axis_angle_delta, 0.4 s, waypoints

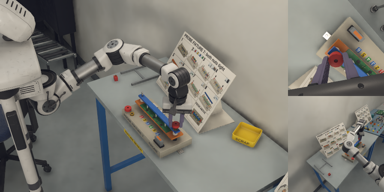R 703 -294 120, 0 0 -100, -91 42 0, 30. Base. Camera 178 -1259 1097, 30 74 -61, 93 -37 0

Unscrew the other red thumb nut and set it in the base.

position: 0.0 -0.1 0.0; rotation: -0.01 -0.01 1.00 57.3; gripper: 0.0
base: 0.0 0.0 0.0
